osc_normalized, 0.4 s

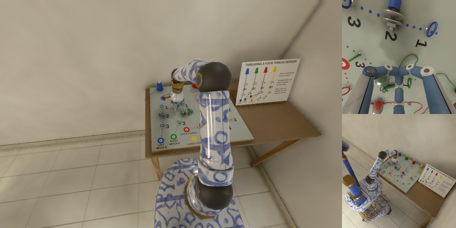R 571 44 824, 1 1 -100, 96 -27 1, 0, tips 0 -6 135, 5 4 135, -6 4 135. Base. Head -6 51. Camera 16 143 1456, 62 -7 -78, -11 -99 0

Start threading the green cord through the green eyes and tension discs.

[0.000, 0.002, 0.148, 0.001, 0.007, 0.000, 1.00, 0.000, 0.000, 0.000, 0.000, 0.000, 0.000, 0.000, 0.000, 0.000, 0.000, 0.000, 0.000, 0.000, 0.000]
